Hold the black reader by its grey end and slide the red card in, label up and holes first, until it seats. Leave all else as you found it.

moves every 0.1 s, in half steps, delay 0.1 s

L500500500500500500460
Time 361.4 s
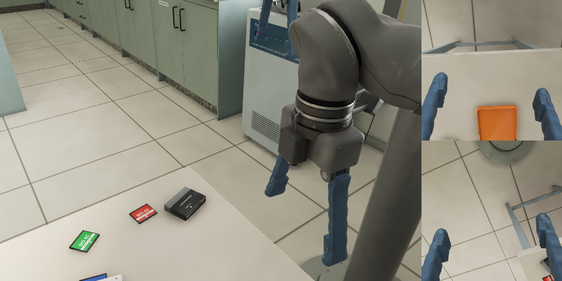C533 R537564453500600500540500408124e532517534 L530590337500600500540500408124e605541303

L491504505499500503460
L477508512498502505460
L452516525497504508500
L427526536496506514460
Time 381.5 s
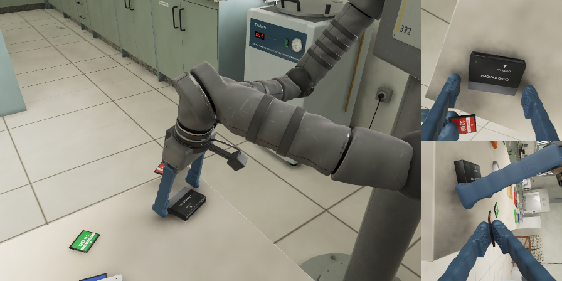C533 R475611399455522414490403480002e569608507 L480619383478596516444500417090e572570345

L500504500
hold
L500500500500500500460
L500500500500500500460
L500500500500500500460
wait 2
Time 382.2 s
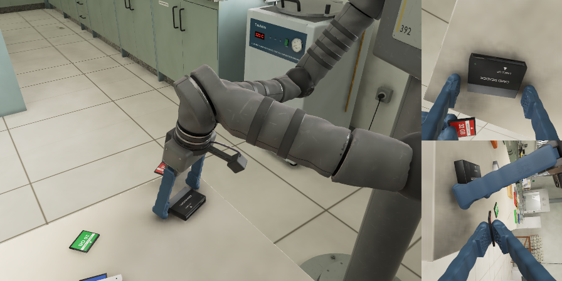C533 R475611399455522414490403480002e569608507 L480620383477596516444500417086e572571345

L500500500500500500460
L500500500500500500490
L500500500500500500490
L500500500500500500490
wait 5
L500490500
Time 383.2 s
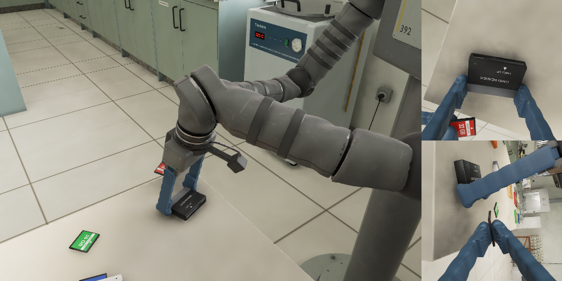C533 R475611399455522414490403480002e569608507 L480620383477596516444500417068e572571345

R504500503 L500480500
R505498504 L499470498500496500500
R506498508 L498466496501490497500
R507498510 L497472495501478497500
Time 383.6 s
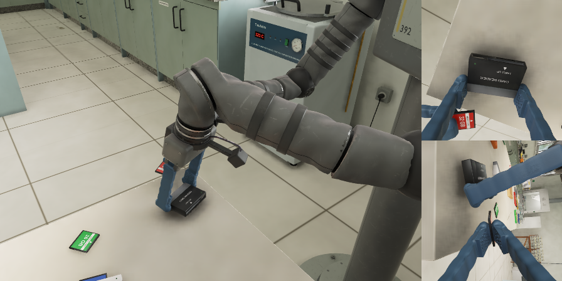C533 R475611399455522414490403480002e569608507 L480616383477596515446500416068e572569344

R510500511 L496482493502470495500
R514498513 L496492493501462493500
R515498515 L495496491503460492500
R517496516 L494498492501458493500
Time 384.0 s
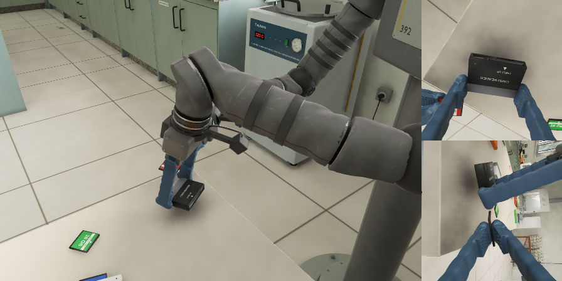C533 R478611402455523414490403480002e571609510 L479613382478597511465503406068e570567345

R517494516 L494498489501458493500
R520494517502500499500 L494498489501458493500
R522494516 L495498491502458495500
R522494511 L494498492502458495500
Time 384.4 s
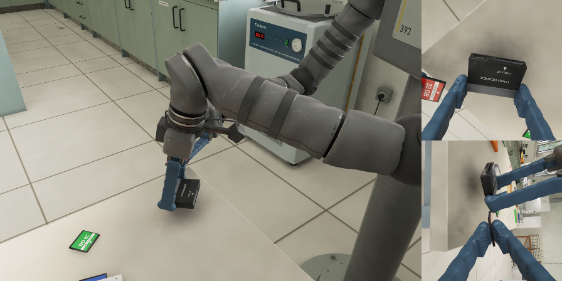C533 R481609404455523414489403479002e573610513 L478613380480598507490505401068e568564346

R523494508 L495500491503458492500
R521492505 L494498489503458492500
R521492500501500497500 L495500491503458492500
R518490495 L495498491501458493500
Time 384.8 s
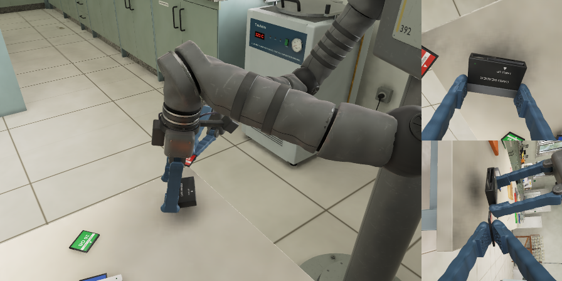C533 R485608405455524414489403479002e576611515 L477613378484599503517506402068e566562349

R516490492502500499500 L495498491501458493500
R516492487 L495498491501458493500
R514492484 L495498491502458495500
R512492480502502499500 L495498491502458495500
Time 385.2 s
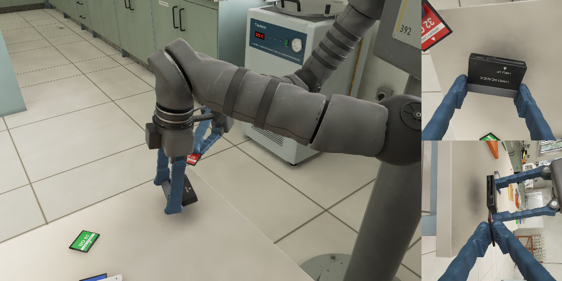C533 R488607403455525414488403478002e577612514 L476613377488599500543505410068e563559352

R508492477 L495498491502458495500
R506494477e504504473 L495500491503458492500
R503494480 L495498491503458492500
R501496481 L495498491501458493500
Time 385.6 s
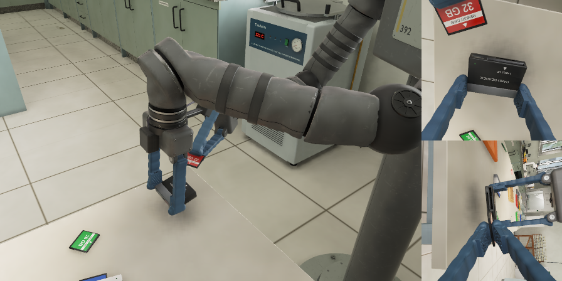C533 R489605400454525415488403478002e577612511 L476612375492600499562504422068e562557354

R501496484 L495498491501458493500
R501496486 L496498493501458493500
R502496487 L495498491502460495500
R499498485 L497500495502468495500
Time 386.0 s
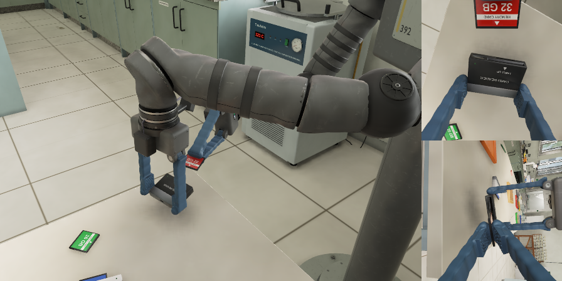C533 R489605397454525415488403478002e577613507 L475612374497600498582501443068e559553360

R495502482 L498498496501476497500
R491504478 L499496503
R490506476 L503498505
R488508477 L503498505
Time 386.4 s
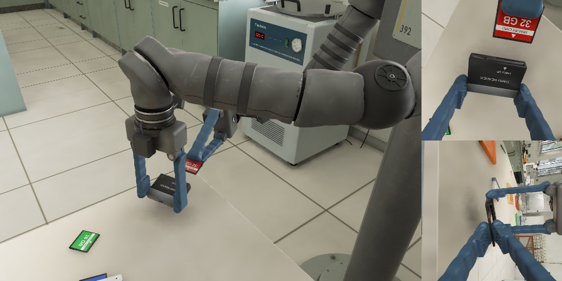C533 R488605393455525415488403478002e575612504 L475612373499600498588500453068e558552361

R491506482 L503500505
hold
hold
R499500498
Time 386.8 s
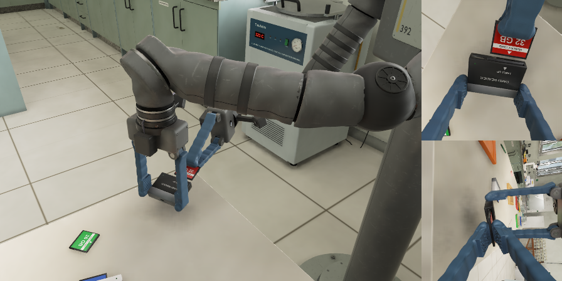C533 R487606391454525415488403478002e574612502 L475612374499600498588500452068e558552361

hold
hold
R499500498502500499500
R495500496504500498500
R494502494
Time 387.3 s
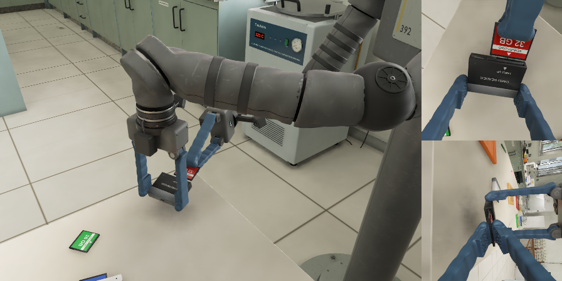C533 R486606390454526415488403477002e574611502 L475612374499600498588500452068e558552361

R495502491
R495502491
R494502489
R494504489
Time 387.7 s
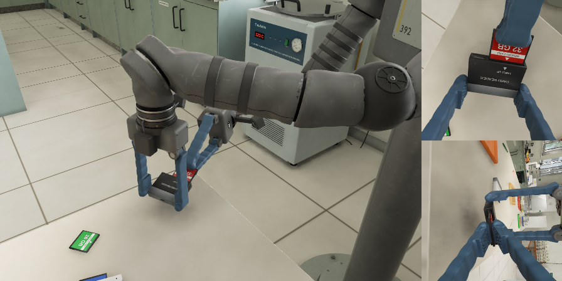C533 R485606389455527415487404476002e573611500 L475612374499600498588500452068e558552361

R495504491
R497502495
hold
hold
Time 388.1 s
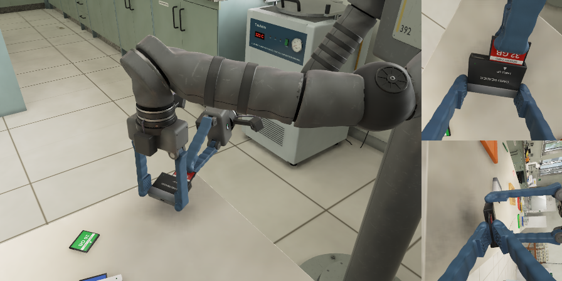C533 R485607387455527415487404476002e572610499 L475612374499600498588500452068e558552361

hold
R498500496
R497502495
R495504491
R494504489
R493504486
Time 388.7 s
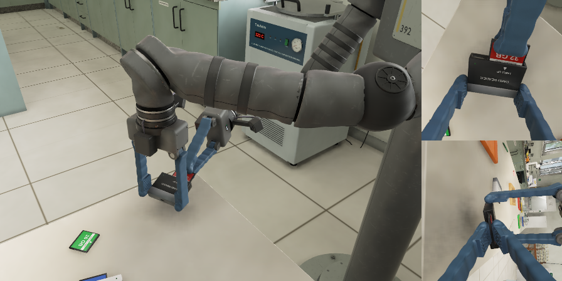C533 R484607386455527415487404476002e571610498 L475612374499600498588500452068e558552361

R492504484 L500498500502500499500
R492504484
R492504484
R489506483 L501498506
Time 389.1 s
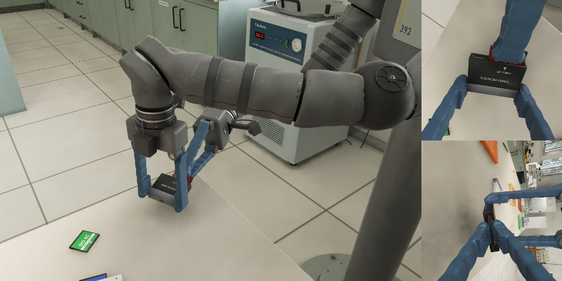C533 R483608384455527415487404476002e571609497 L475612373499600498588500453068e558552361

R488506481e499496476
R489506483
R490506485
hold
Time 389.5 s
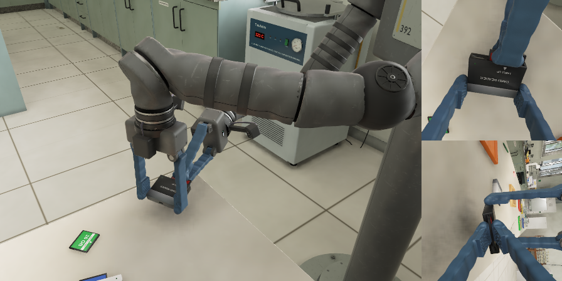C533 R482608382455527415487404476002e570609494 L475612372499600497589500454068e558552361

hold
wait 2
R495502496
R497502499
R500500504
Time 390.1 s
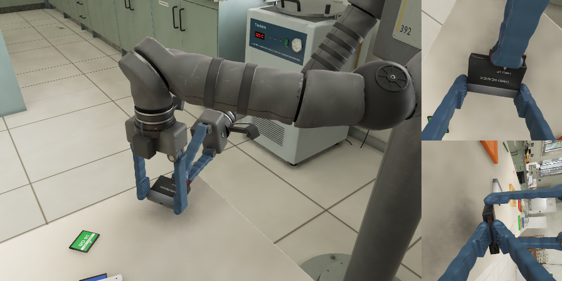C533 R482608382455527415487404476002e571609494 L475612372499600498588500453068e558552361

R502498508
R504498512
R506498511
L500500500500500500500
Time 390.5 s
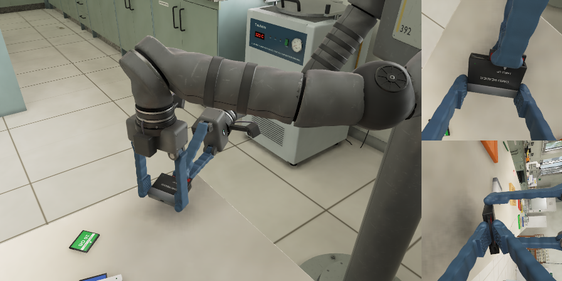C533 R482608384454527415487404476002e571609496 L475612374499600499588500453068e558552362

hold
hold
R504498503500500500510 L498498496
R504498503500500500508
hold
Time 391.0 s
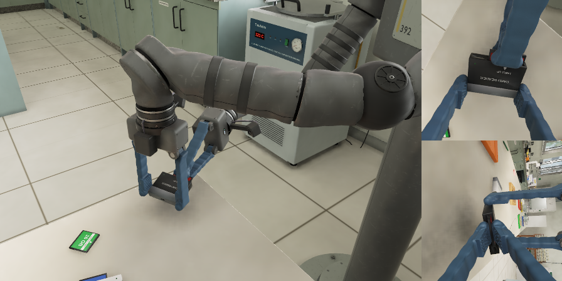C533 R483608384454527415487404476002e571610496 L475612375499600499588500452068e558552362

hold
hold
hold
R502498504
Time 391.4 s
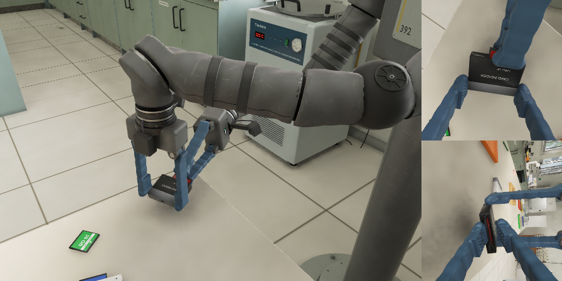C533 R483608384454527415487404476014e572610496 L475612374499600499588500453068e558552362

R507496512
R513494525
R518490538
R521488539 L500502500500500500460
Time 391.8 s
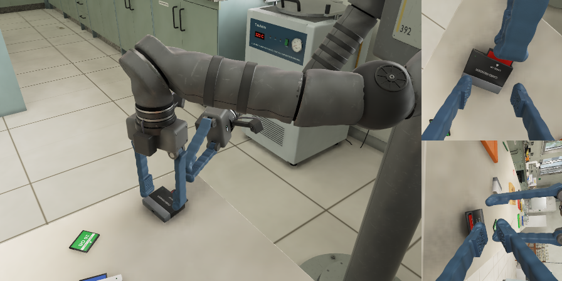C533 R485607387454527415487404476014e572610498 L475612374499600499588500453059e558552362

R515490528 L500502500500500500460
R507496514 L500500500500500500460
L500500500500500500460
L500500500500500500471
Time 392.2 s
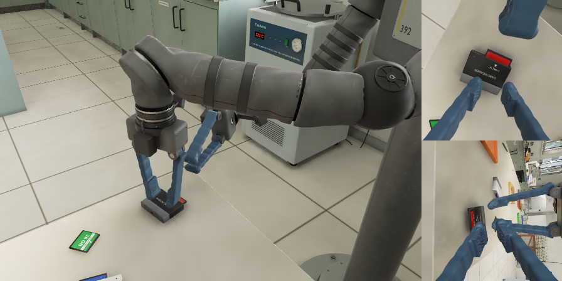C533 R487606392454527415487404476014e574612503 L475612374499600499588500453019e558552362

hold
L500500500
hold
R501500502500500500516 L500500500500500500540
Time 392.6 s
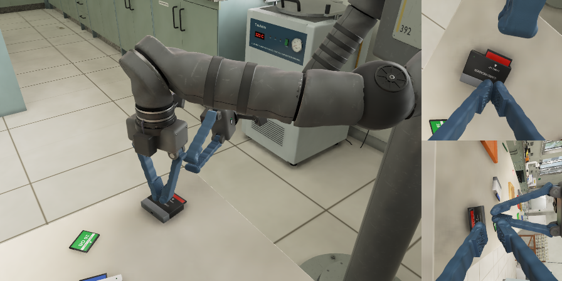C533 R487606392454527415487404476014e574612503 L475612374499600499588500453000e558552362

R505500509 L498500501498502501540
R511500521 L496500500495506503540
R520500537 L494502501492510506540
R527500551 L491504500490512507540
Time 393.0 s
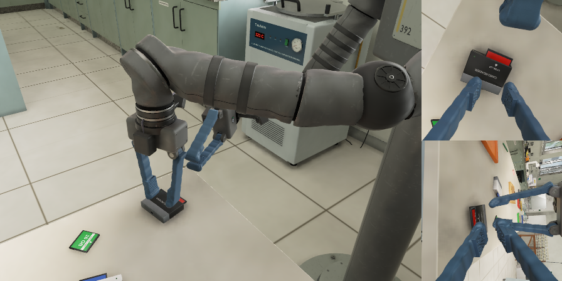C533 R489605395454527415487404476029e576612506 L474612374497600496587500450046e558552361

R531500558 L487504498487514509540
R530500557 L486504499485518510528
R524500546 L484504499483520511500
R518500534 L486504499483520511500
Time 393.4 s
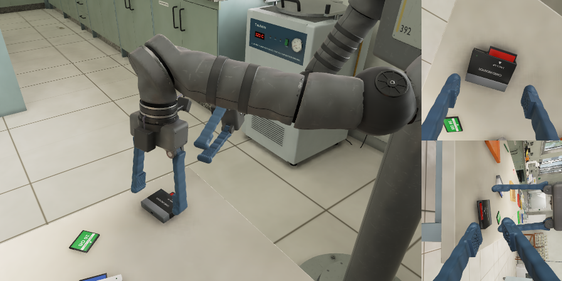C533 R494606405454527416487404476030e581614516 L472613374490599488581501441090e559554360

R509500518 L487504500483518511500
L488506499487516509500
L490510498490512507500
L493516499494508506500
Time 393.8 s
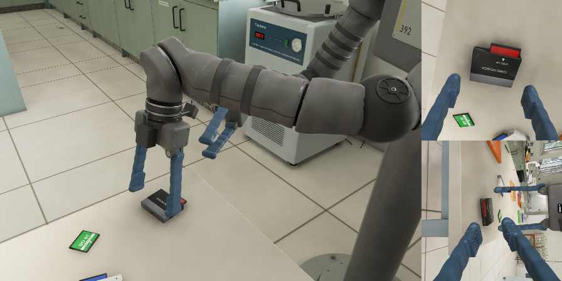C533 R495606407454527415487404476030e582614518 L470614374483597481575500433090e560556359

L497524499
L500530500
L500528500
L500522500
